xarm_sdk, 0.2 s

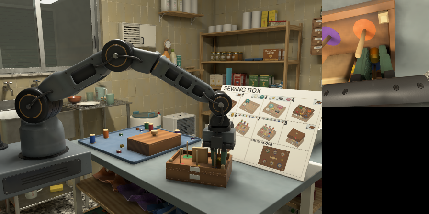R 459 -424 57, 1 0 -100, 47 -88 0, 18. Base. Camera -229 -947 381, 64 75 -17, 76 -65 -2
arm.set_servo_cartesian([458.9, -424.1, 56.6, 179.8, -0.3, 27.9])
arm.set_gripper_position(159)
base.move(0.0, 0.0, 0.0)

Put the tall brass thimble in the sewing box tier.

arm.set_servo_cartesian([459.0, -424.0, 55.5, 179.8, 0.2, 27.9])
arm.set_gripper_position(299)
base.move(0.1, 0.0, 0.0)
